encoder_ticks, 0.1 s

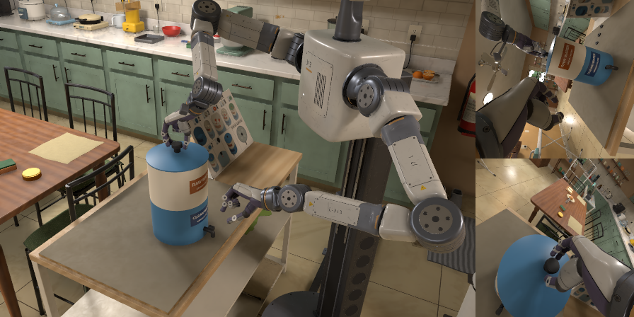R joints 109 30 -124 116 64 -85 133, 514 -170 1156, 0 0 -100, 72 -69 0, 43, tips 15 18 124, 24 76 126, 6 75 125, -10 40 66, -21 39 59. L joints 10 63 -48 128 22 -15 -12, 437 139 1080, 65 -17 -74, -16 92 -35, 13, tips 15 -28 124, 15 -67 126, 6 -44 74, -10 -40 66, -22 -39 59. Torso joints 918. Base. Camera 722 1020 1776, -29 -82 -49, -95 32 3
3284,2389,632,3371,2781,1082,3563,43,15,18,124,24,76,126,6,75,125,-10,40,66,-21,39,59,2165,2770,1504,3503,2303,1872,1915,13,15,-28,124,15,-67,126,6,-44,74,-10,-40,66,-22,-39,59,918,0,0,2048

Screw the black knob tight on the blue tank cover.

3287,2400,627,3383,2758,1101,3533,43,15,18,124,24,76,126,6,75,125,-10,40,66,-21,39,59,2166,2770,1503,3502,2305,1874,1915,13,15,-28,124,15,-67,125,6,-44,73,-10,-40,66,-21,-39,59,918,0,0,2048
